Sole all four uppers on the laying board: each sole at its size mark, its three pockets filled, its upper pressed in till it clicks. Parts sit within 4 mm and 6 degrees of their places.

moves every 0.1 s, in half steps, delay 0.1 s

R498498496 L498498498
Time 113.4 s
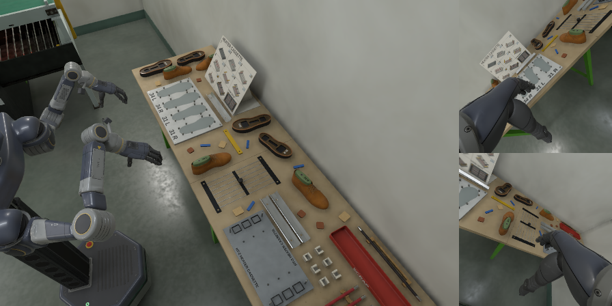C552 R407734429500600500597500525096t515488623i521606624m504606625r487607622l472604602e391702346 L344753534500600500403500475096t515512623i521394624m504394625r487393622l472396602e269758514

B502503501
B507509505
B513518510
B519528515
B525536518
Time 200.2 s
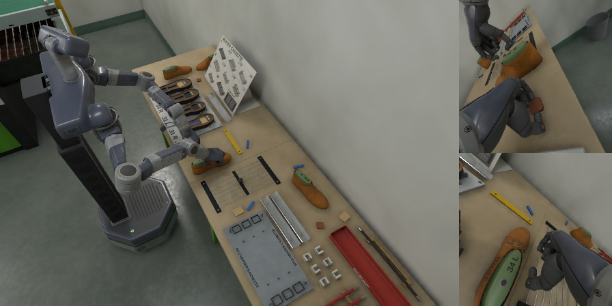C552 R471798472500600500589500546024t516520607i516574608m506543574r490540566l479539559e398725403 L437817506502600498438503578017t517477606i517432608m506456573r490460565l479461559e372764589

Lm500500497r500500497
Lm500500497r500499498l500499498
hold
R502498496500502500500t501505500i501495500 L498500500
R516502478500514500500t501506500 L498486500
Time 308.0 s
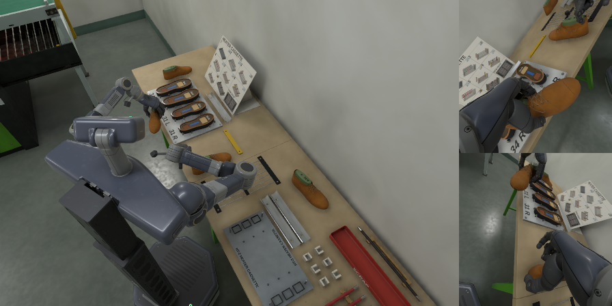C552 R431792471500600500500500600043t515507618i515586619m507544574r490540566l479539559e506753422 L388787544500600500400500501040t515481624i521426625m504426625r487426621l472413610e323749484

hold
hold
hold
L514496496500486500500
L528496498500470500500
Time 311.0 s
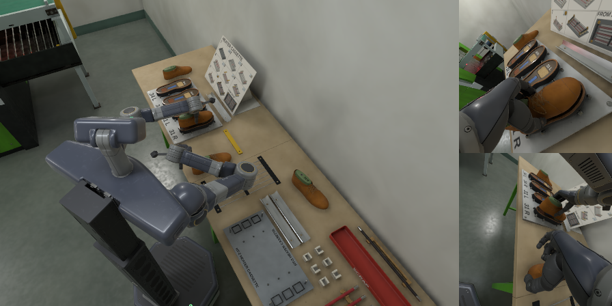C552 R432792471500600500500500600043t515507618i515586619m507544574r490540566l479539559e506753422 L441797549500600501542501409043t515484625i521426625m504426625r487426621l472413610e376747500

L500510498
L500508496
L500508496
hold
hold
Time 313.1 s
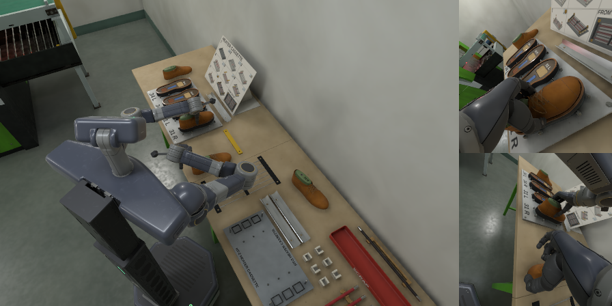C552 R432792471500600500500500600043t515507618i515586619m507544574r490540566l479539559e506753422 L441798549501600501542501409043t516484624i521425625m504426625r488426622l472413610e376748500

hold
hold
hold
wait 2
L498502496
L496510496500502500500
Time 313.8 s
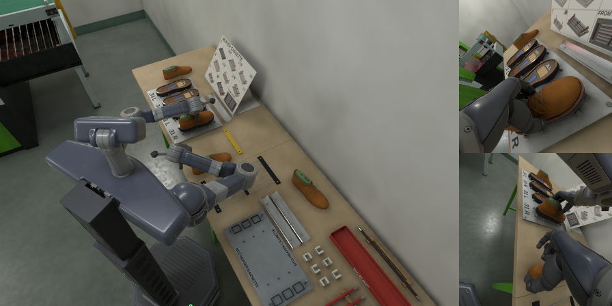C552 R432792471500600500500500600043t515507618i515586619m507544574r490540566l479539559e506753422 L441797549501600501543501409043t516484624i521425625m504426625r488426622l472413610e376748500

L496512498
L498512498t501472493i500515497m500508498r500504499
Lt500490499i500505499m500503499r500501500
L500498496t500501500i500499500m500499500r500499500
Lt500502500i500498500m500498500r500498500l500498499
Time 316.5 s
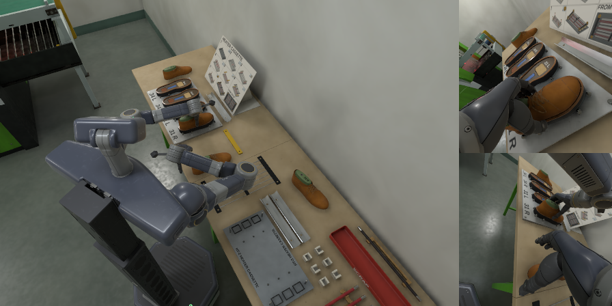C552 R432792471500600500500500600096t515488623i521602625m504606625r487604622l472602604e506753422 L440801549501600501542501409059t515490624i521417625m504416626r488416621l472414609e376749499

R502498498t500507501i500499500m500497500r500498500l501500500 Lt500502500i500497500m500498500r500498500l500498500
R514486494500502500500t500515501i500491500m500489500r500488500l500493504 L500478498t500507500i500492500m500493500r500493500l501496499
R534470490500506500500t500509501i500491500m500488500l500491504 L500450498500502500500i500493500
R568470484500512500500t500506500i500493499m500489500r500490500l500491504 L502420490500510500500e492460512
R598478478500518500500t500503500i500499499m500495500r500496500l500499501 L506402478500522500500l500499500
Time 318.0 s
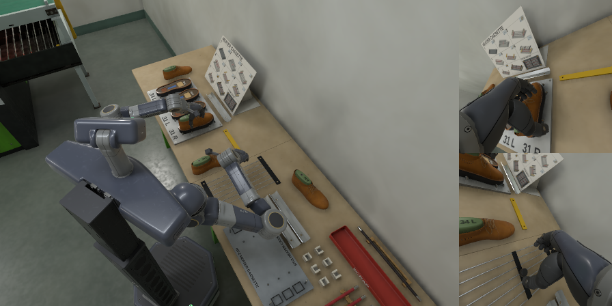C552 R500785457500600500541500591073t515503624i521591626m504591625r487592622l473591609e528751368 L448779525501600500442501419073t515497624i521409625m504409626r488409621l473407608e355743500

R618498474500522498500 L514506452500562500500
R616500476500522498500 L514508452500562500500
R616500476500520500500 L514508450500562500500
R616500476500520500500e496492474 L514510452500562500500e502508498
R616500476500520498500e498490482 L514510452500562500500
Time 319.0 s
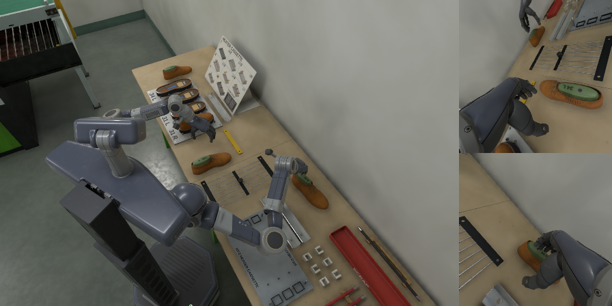C552 R565786444499600500573501569073t515503624i521591626m504591625r487592622l473591609e526748350 L457784498500600500403500523073t515497624i521409625m504409626r488409621l473407608e356749499

R586508482500516498500 L514510452502562500500
R558514486500512498500 L512512450502562500500
R528510494 L512512450500562500500
L512510454500560500500e560496500
L510508462500548500500e550490500
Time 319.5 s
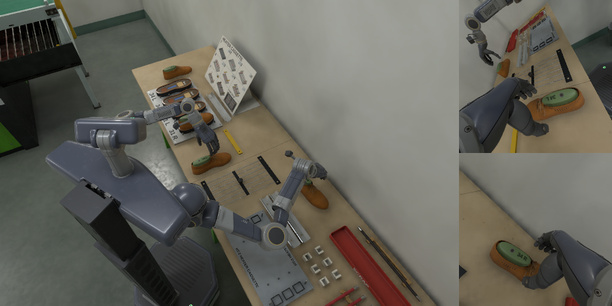C552 R583789441499600500580501560073t515503624i521591626m504591625r487592622l473591609e527748355 L461787485500600500432500574073t515497624i521409625m504409626r488409621l473407608e369751499

L506506472500536500500e538490500
Re502494500 L502504484500520500500e524498498
hold
hold
R496500498
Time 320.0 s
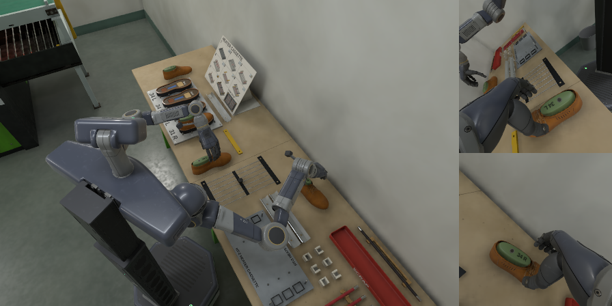C552 R583789441500600500580500560073t515503624i521591626m504591625r487592622l473591609e528747354 L463789480500600500451500587073t515497624i521409625m504409626r488409621l473407608e378750499

hold
hold
R496498500 L496500500
L494500502
hold
hold
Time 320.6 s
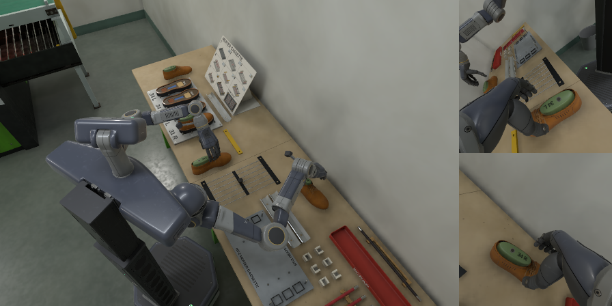C552 R583789441500600500580500560073t515503624i521591626m504591625r487592622l473591609e528747354 L462789480500600500450500587073t515497624i521409625m504409626r488409621l473407608e377750499

R496498500
hold
R496508500 L496510498
R496534502 L496536500
R498556504 L496558500500502500500
R498564504 L498566500e500526490
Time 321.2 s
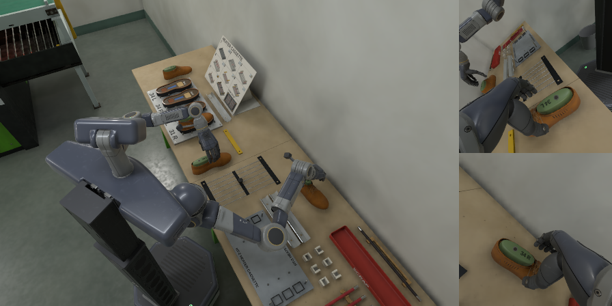C552 R582794441500600500580500560073t515503624i521591626m504591625r487592622l473591609e527749354 L462794480500600500451500587073t515497624i521409625m504409626r488409621l473407608e377752498

R498562502 L498566500
R496556500e492524506 L498558500
R496542500e494516504 L496544498
R496520500e498508506 L496522498
Re500502504
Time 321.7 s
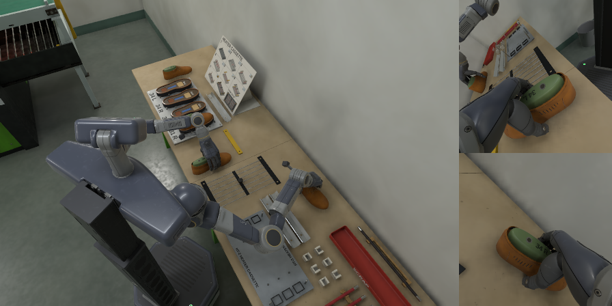C552 R582809442500600500580500560073t515503624i521591626m504591625r487592622l473591609e525756356 L462809480500600500451500587073t515497624i521409625m504409626r488409621l473407608e377759495

hold
Rt500506500i500496500m500495500r500495500l500495501 Lt500495500i500505500m500505500r500506500l500508501
Rl500495501
Ri500496500m500495500r500495500l499497500 Lt500495500i500505500m500505500r500506500l500507501
R498498498t500505500i500496500m500495500r500495500l499502499 Lt500495500i500505500m500505500r500505500l500506500
Rt500505500i500496500m500495500r500495500l499503498 Li500505500m500505500r500505500
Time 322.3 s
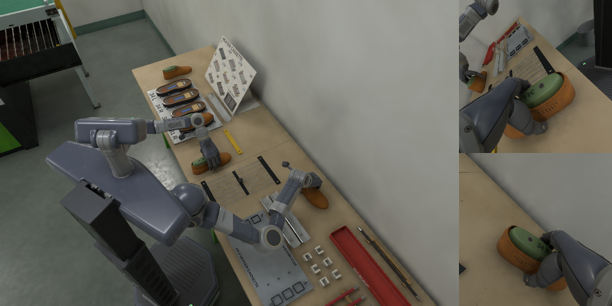C552 R582809442500600500580500560063t515508624i521587626m504586625r487587622l474583611e525757356 L462809480500600500451500587064t515493624i521414625m504414626r488415621l473415609e377760495

Rt500505500i500496500m500495500r500495500l499504498 Lt500496500i500505500m500505500r500505500l500504500
Rt500504500i500496500m500495500r500495500l499508498 Lt500496500i500505500m500506500r500505500l500501500
Rt500504500i500495500m500495500r500495500 Lt500501500i500505500m500506500r500505500
Rt500499500i500495500m500498500r500500499 Lt500501500i500505500m500506500r500501500
Ri500495500m500501500r500501500 Li500505500m500500499r500499500
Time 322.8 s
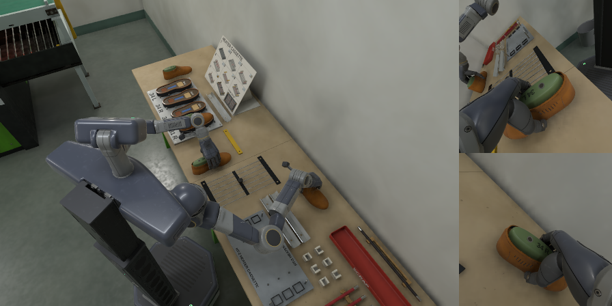C552 R582809442500600500580500560051t515514624i521580626m504579625r487580622l473588610e525757356 L462809480500600500451500587052t515489624i521422625m504422626r488422621l473420609e377760495

Rt500504500i500498500m500499500r500499500 Lt500488499m501503499r500501500l500501500
Rt501519498i500492499m500495499 Lt501474496i500509498m501506498r500503500
Rt502532493i500486497m500491498r500496499l500499500 Lt503462491i499516496m500510497r500504500l500502500
Rt503536490i500482496m500490497r500495499 Li499518496m500511497r500505499l500502500
Rr500495499l500498500 Lt503464490i500520495m500513497r500505499l500503500
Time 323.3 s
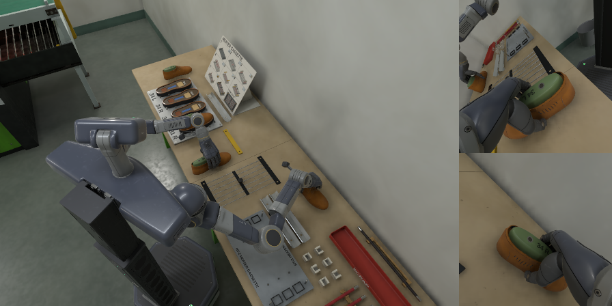C552 R582809442500600500580500560047t515516624i521578625m504578625r487580622l472590609e525757356 L462809481500600500451500587047t515486624i521424625m504424625r488422621l473421609e377760495

Rt502534490i500479496m500488498r500495500l500498501 Lr500505499
R498496500m500488498r500495500l500497501 Lt502466491i500520495l500503500
Rr501495500l500498500 Lr501505500
Rr501494499l500501500
Rl500501500
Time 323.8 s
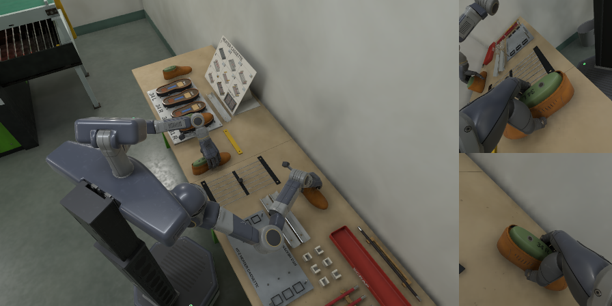C552 R582809442500600500580500560043t516518624i521576625m504576625r487578622l473586610e525757356 L462810480500600500451500587044t516484624i521425625m504426625r487425621l472424609e377760495

hold
hold
Lt500466490r500505499l501502500
hold
R496494500
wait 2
R498476500 L496478500
R498454500 L496458500
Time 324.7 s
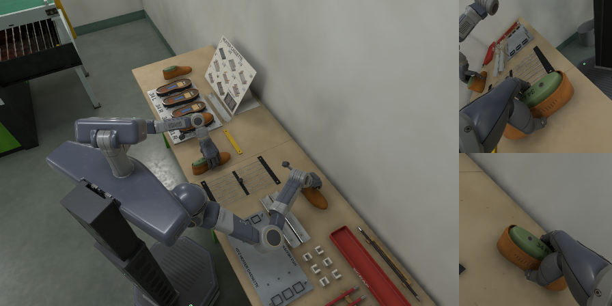C552 R582809442500600500580500560043t516518624i521576625m504576625r488577621l473587610e525757356 L462810480500600500451500587043t516484624i521426625m504426625r488425621l473425609e377760495

R498438498 L498444498
R494432498e510470498 L496432496e504468512
R496434498e510468500 L496414498t499466490l500501500e504458516
R496446498e510474502 L496402500e508454514
R496468498e506486502 L498396498e510452512
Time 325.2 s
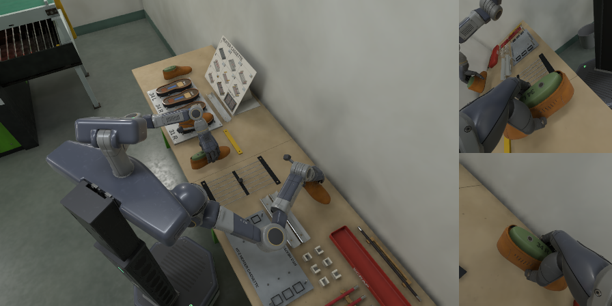C552 R582795442500600500580500560043t516518624i521576625m504576625r488577621l473587610e527750355 L462794480500600500451500587043t516484624i521426625m504426625r488425621l473425609e377753498

R498484500e502494504 L498400498e512450512
Re502498504 L496420498e510458508
L496444498e508474504
L496470498e506486502
Rt500534490m501490497l500501500 L496488498e504496500
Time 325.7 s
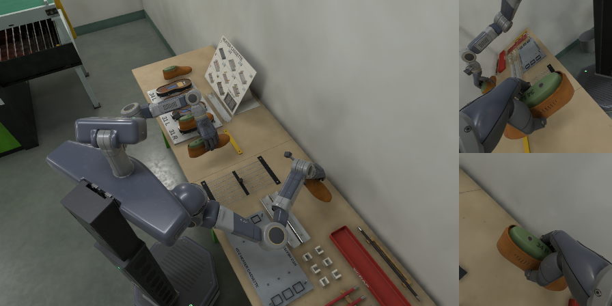C552 R582791442500600500580500560043t516518624i521576625m504576625r488577621l473587610e527748355 L462772480500600500451500587043t516484624i521426625m504426625r488425621l473425609e379742501

Le502498500
R496494498
hold
Lt498466490
hold
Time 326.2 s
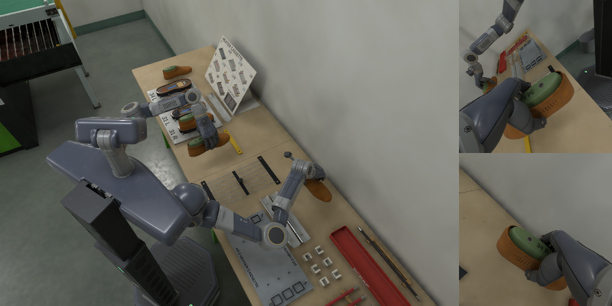C552 R582791442500600500580500560043t516518624i521576625m504576625r488577621l473588610e527749355 L462771480500600500451500587043t516484624i521426625m504426625r488425621l473425609e379741501

hold
hold
hold
B501502499
B503509496
B506518493
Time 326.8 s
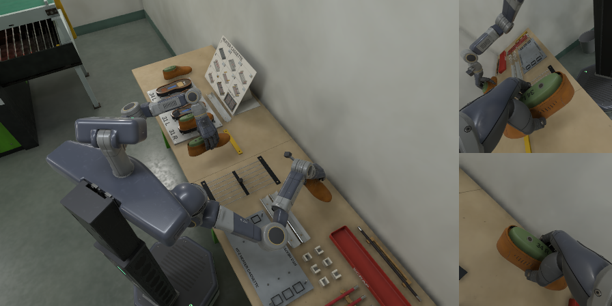C552 R582792442500600500580500560043t516518624i521576625m504576625r488577621l473588610e527749355 L462771480500600500451500587043t515484624i521426625m504426625r488425622l473424609e379741501

L492496504500500498500 B509528489
R490492506500500498500 B512536485
B515544482
B517551480
B519556477
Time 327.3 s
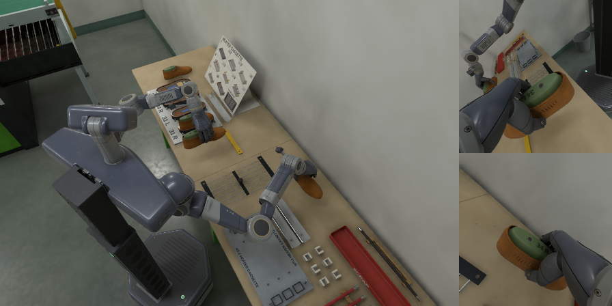C552 R573791448500600500583500556043t516518624i521576625m504576625r488577621l473588610e515749363 L455771493500600500456500590043t515484624i521426625m504426625r488425622l473424609e373741516

B520559475
Lt500466490l499502500 B521562474
B522564474
B522564474
B522563475
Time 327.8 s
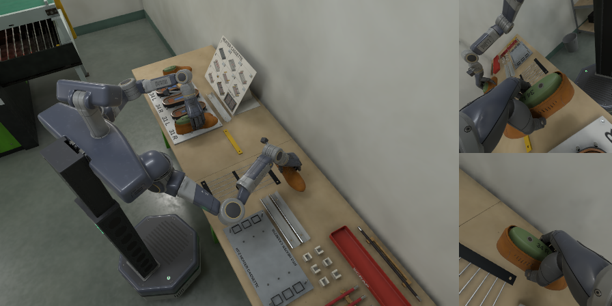C552 R557792459500600500588500547043t516518624i521576625m504576625r488577621l473588610e491749379 L444771516500600500465500594043t515484624i521426625m504426625r488425622l472425609e365741545

B521560475
Rt502534490i499481496l500501500 B519555477
B517550479
B514543482
B512535485
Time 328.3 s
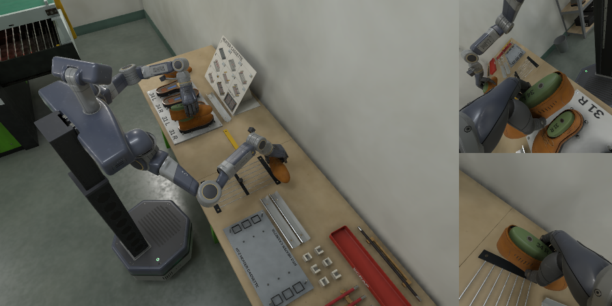C552 R543792472500600500592500540043t516518624i521576626m504576625r488577621l473588610e470749398 L435771538500600500473500596043t515484624i521426625m504426625r488425622l472425609e360741575

B509527489
B506518493
R500496496 B502509497
L498496494 B501505498
B500510496
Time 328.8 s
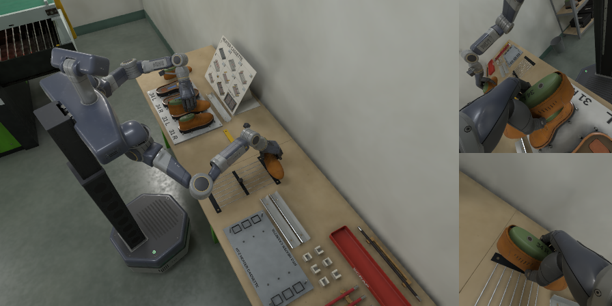C552 R538791476500600500593500537043t516518624i521576626m504576625r488577621l473588610e462749406 L433771546500600500476500597043t515484624i521426625m504426625r488425622l472425609e358741587

B501520492
B502531489
B503540486
B503548483
B504554480
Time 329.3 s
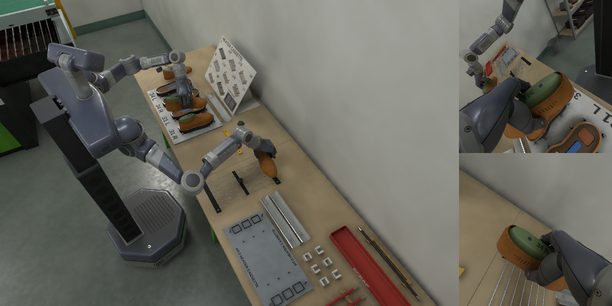C552 R529791481500600500594500533043t516518624i521576626m504576625r488577621l473588610e453749413 L427771554500600500480500598043t515484624i521426625m504426625r488425622l472424609e354741597

B504559477
B504563476
B505566475
B505567475
B505567475
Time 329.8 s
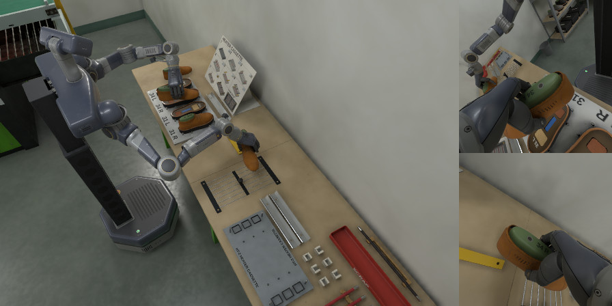C552 R510792491500600500597500524043t516518624i521576626m504576625r488577621l473588610e428749430 L414771573500600500489500599043t515484624i521426625m504426625r488425622l472424609e346741622

B505566476
B505564476
B504559478
B503553480
B503546483
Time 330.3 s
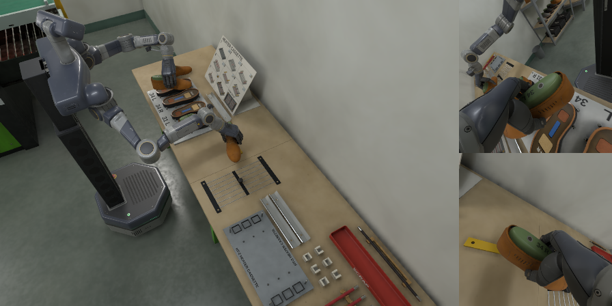C552 R490791505500600500599500516043t516518624i521576626m504576625r488577621l473588610e403749452 L402771596500600500498500600043t515484624i521426625m504426625r488425622l472425609e339741650

B502538485
B502530489
B501521492
B501511496
hold
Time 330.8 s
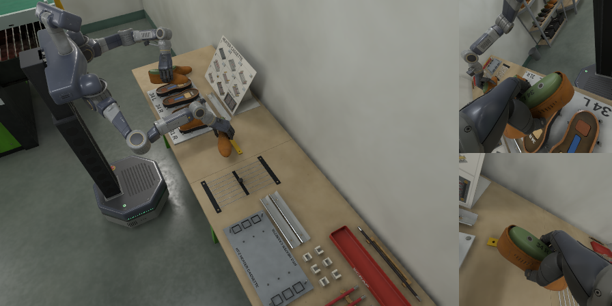C552 R481791513500600500599500511043t516518624i521576626m504576625r488577621l473588610e390749464 L397771607500600500502500600043t515484624i521426625m504426625r488425622l472425609e336741666

hold
hold
hold
hold
Li499518496r501506499l501502500
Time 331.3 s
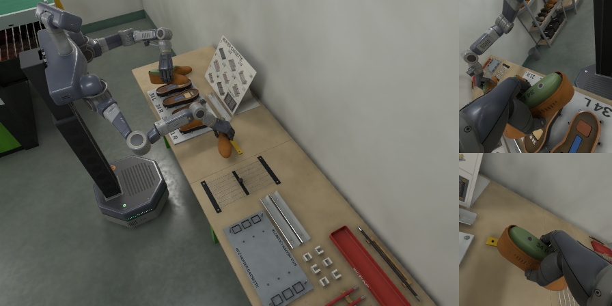C552 R482792512500600500599500511043t516518624i521576626m504576625r488577621l473588610e390749465 L398771606500600500503500600043t515484624i521426625m504426625r488425622l472425609e336741666

hold
Rt500534489r500496500
hold
hold
L494512516500492500500
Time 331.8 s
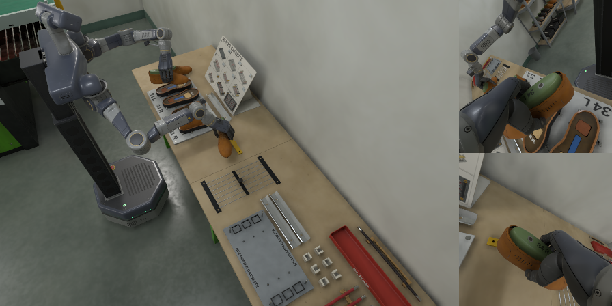C552 R482792512500600500599500511043t515518624i521576626m504576625r488578622l473588610e390749465 L397771606500600500503500600043t515484624i520426625m504426625r488426621l473425609e336741666

L494532534500482500500
L494552552498470500500
L492564564498464500500e440540526
L492568566498462500500e438540522
L492564562500464500500e442540514
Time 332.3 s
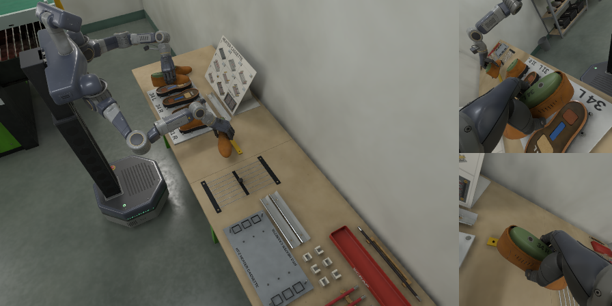C552 R481792512500600500599500511043t515518624i521576626m504576625r488578622l473588610e390749465 L397784618500600499479501598043t515484624i520426625m503426625r488426621l473425609e326748671

L492550548500472500500e456532508
L494534534500482500500e472520504
L496516518500490500500e488508502
hold
Lt501464490r500505499l499501500
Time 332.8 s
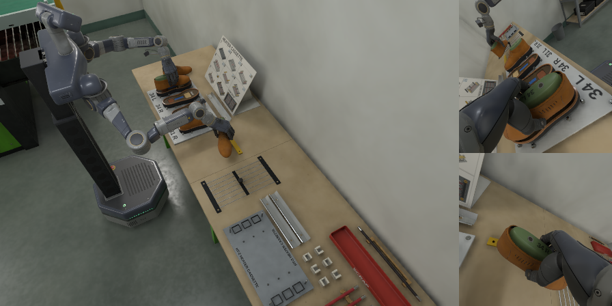C552 R481792512500600500599500511043t515518624i521576626m504576625r488578622l473588610e390749465 L396795628499600498460501592045t515485624i520426625m503426625r488426622l473425609e315756673

hold
hold
Rt502533490m500489497r500494499
L498502500502500498500
L498512498504498496500
L498516498504498496500
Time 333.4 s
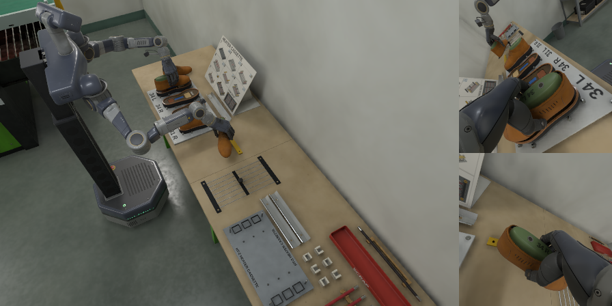C552 R481792512500600500599500511043t516518624i521576626m504576625r488577622l473588610e390749465 L396796628500600500460501592047t515487624i520425625m503425626r488425622l473425609e315756673

L498512500
L496508500
L496508500
L496506500
hold
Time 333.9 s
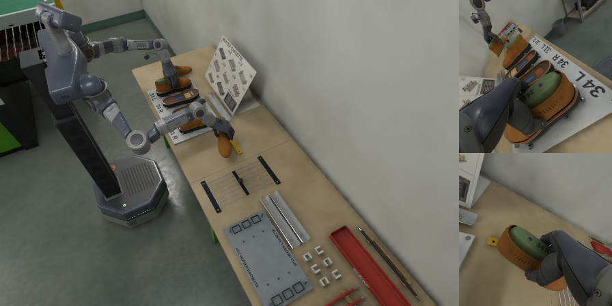C552 R481791512500600500599500511043t516518624i521576626m504576625r488577622l473588610e390749465 L396799627502600501459500591047t515487624i520425625m503425626r488425622l472425609e315758673

hold
hold
L496492500
L496484500t499462490i501519496m501512497r499505499
L498484500
L496490500500502498500
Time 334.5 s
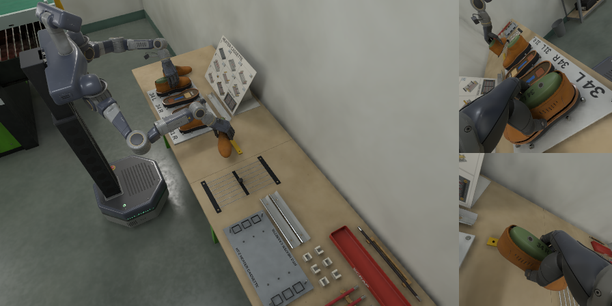C552 R482792512500600500599500511043t516518624i521576626m504576625r488577622l473588610e390749465 L396798627501600501459500591048t515487624i520425626m503425626r488425622l472425609e315758673

L496498500
L496506502
L496510502
L496508500
hold
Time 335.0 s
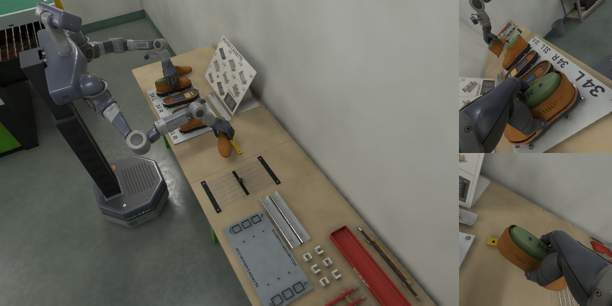C552 R481791512500600500599500511043t516518624i521576626m504576625r488577622l473588610e390749465 L396799627502600501460500592048t515487624i521425626m504425626r487425622l472425609e314759673

hold
hold
L498494500
L496484500e504488504
L496484500500498498500e500490504
Le498496502
